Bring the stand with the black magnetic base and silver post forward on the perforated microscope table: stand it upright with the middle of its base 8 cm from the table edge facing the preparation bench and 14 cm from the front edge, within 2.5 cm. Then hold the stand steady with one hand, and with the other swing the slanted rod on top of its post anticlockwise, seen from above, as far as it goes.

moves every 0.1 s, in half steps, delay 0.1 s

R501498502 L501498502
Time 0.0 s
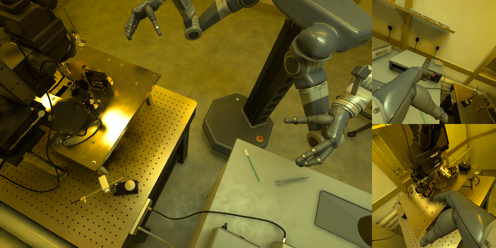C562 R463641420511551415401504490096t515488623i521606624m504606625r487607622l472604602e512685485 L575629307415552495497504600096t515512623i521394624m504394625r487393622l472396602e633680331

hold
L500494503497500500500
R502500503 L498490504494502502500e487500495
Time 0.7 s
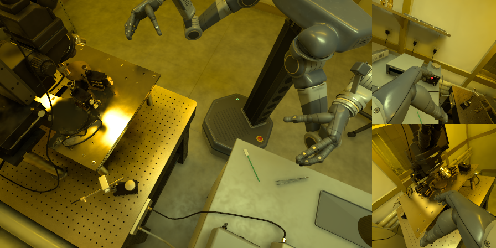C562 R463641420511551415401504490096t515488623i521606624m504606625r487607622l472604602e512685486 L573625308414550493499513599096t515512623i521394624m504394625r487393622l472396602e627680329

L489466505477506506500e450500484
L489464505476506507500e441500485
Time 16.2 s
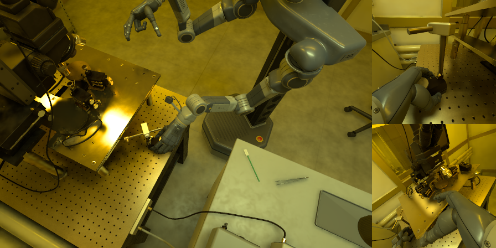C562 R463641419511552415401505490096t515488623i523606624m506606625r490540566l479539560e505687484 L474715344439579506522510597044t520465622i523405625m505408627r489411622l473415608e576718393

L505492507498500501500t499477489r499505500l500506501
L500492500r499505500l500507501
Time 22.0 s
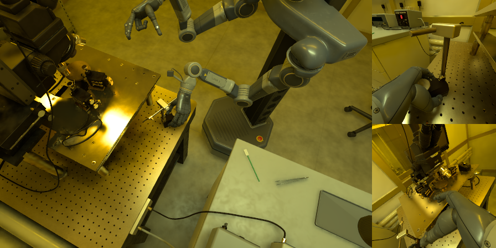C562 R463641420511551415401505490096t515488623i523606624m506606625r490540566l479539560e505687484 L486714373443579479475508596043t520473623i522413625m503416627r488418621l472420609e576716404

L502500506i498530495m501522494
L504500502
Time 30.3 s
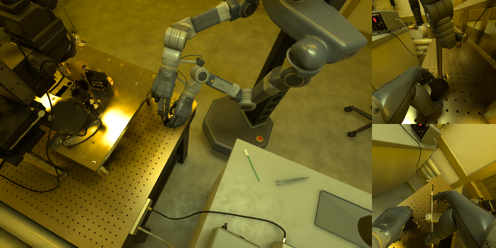C562 R484675367483599501479497402088t503495623i531596626m506600625r490540566l478539559e501664458 L486715372446584496504507600055t515486624i520412625m503419626r489422621l473421610e580718400

R500428503500502500500t506500501i496502500e498452487 L510488500t500519500i500483499m500483500r499482499l500486498
R499422508496502498500t512497501i494504499e499458488 L517474503t501523499m501478500r499473499l500483495
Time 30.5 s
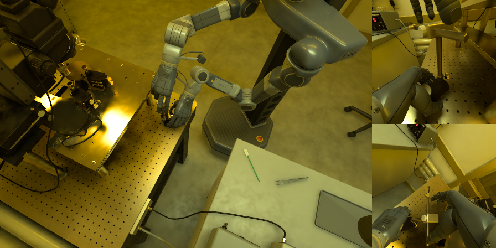C562 R484668367482598501478497402086t501497623i531596626m506600625r490540566l478539559e501658456 L486715371447585496504507600069t515493624i520405626m503413626r488413622l473414610e580718400

R495428521489502495500t512496501i494504499e495474506 L524462503i501493499m501484499r500483500l500487495
R490442534483502493500e487494531 L531454503l500491495
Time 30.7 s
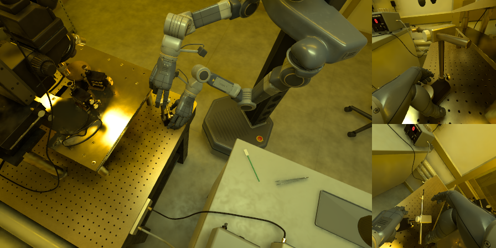C562 R484659368484599499477495403089t510495624i527598626m506600625r490540566l478539559e501655457 L489711372447584496504507600096t515508624i520394624m504398626r487396621l473403606e580718400

R485452545474500491500i498501500 L539452497500498503500l499494497
R484458550471500491500 L547454487500496507500
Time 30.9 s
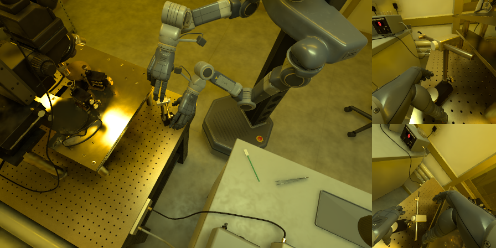C562 R482653371487599491476488404092t514493625i524600625m506600625r490540566l478539559e499656462 L492706372446584496504507600096t515512623i521395625m504394625r488393621l473400604e579718401

R483464549473500490500 L553462475501492512500
R487468544476500490500 L559472466500490514500
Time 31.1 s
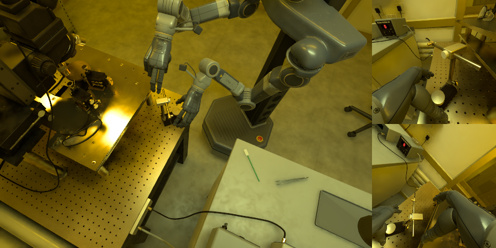C562 R480649377490598480476478405092t515493625i524600625m506600625r490540566l478539559e498660467 L497701370443582495502507600096t515512623i521395625m504393625r488393622l472396603e581719400

R490474534480500492500 L563476461500488517500
R492480527484500494500 L560478460500488517500
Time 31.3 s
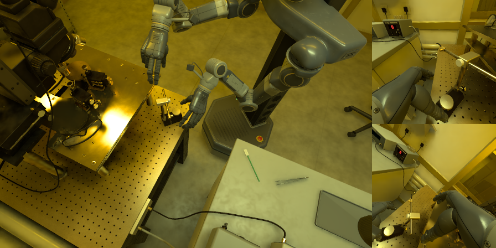C562 R479646381494596472475471408092t515493625i524600625m506600625r490540566l478539559e497663470 L504698365439579493497507600096t515512623i521395625m504393625r488393622l472396602e586721398

R496488515 L555480464500490514500
R499496506 L549482468500490514500
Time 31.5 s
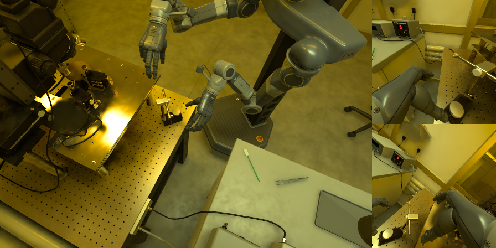C562 R478644383495594466474466409092t515493625i524600625m506600625r490540566l478539559e497664472 L510696361434575490493507600096t515512623i521395625m504393625r488393622l472396602e590722395

L540484474501492512500
L534488479499494508500
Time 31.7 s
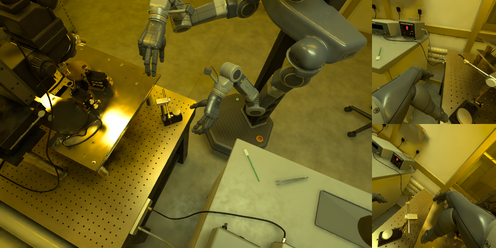C562 R478644383495594466474466409092t515493625i524600625m506600625r490540566l478539559e497664472 L515694358431571488489506599096t515512623i521395625m504393625r488393622l472396602e593723394

L521492488499496506500
hold
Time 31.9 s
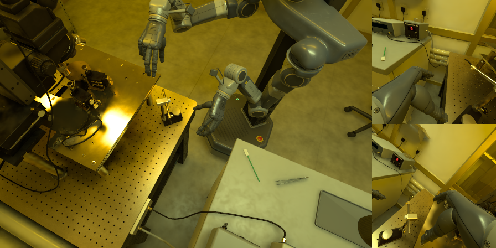C562 R478644383495594467474467409092t515493625i524600625m506600625r490540566l478539559e497664472 L518693355429569487487506599096t515512623i521395625m504393625r488393622l472396602e595724393

hold
hold
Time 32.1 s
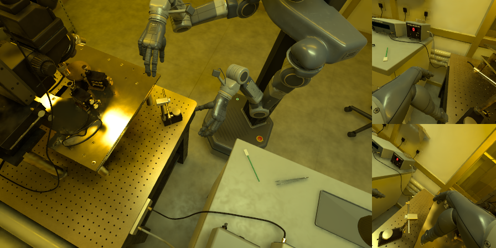C562 R478644383495594467474467409092t515493625i524600625m506600625r490540566l478539559e497664472 L518692355429569487487505599096t515512623i521395625m504393625r488393622l472396602e595724393

hold
hold
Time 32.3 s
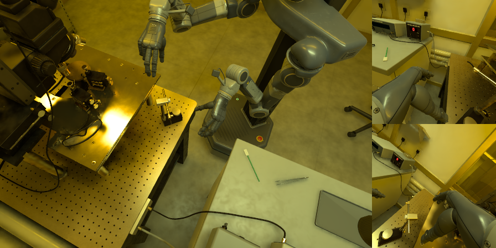C562 R478644383495594467474467409092t515493625i524600625m506600625r490540566l478539559e497664472 L518692355429569486487506599096t515512623i521395625m504393625r488393622l472396602e595724393

R506498501 L502500499
hold
hold
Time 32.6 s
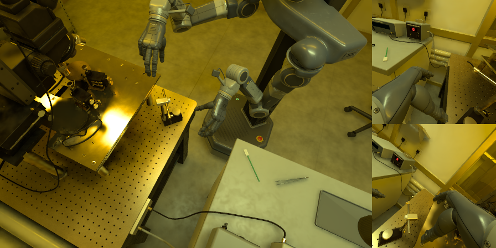C562 R478643383495594467474467409092t515493625i524600625m506600625r490540566l478539559e497664472 L518692355429569486487506599096t515512623i521395625m504393625r488393622l472396602e595724393

hold
hold
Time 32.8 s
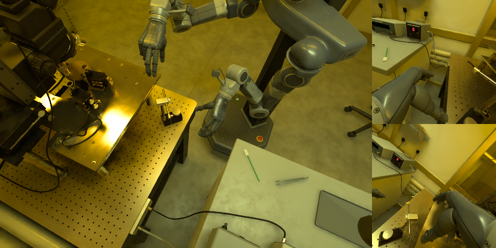C562 R478644383495594467474467409092t515493625i524600625m506600625r490540566l478539559e497664472 L518693355429569486487506599096t515512623i521395625m504393625r488393622l472396602e595724393

hold
hold
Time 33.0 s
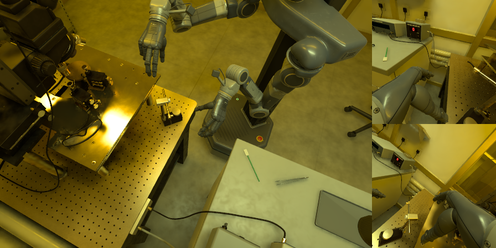C562 R478644383495594467474467409092t515493625i524600625m506600625r490540566l478539559e497664472 L518693355429569486487506599096t515512623i521395625m504393625r488393622l472396602e595724393

hold
hold
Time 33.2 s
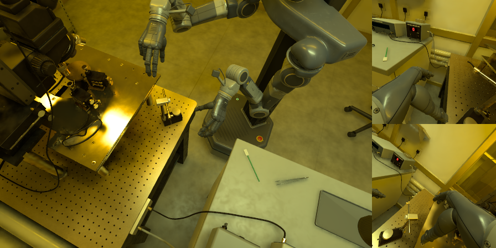C562 R478644383495594467474467409092t515493625i524600625m506600625r490540566l478539559e497664472 L518693355429569486487506599096t515512623i521395625m504393625r488393622l472396602e595724393

hold
hold
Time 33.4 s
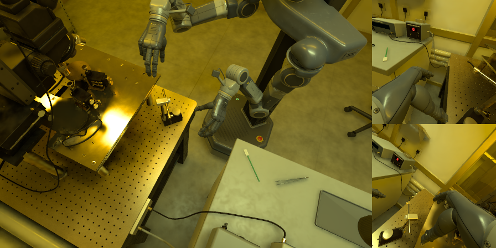C562 R478644383495594467474467409092t515493625i524600625m506600625r490540566l478539559e497664472 L518693355429569486487506599096t515512623i521395625m504393625r488393622l472396602e595724393

done
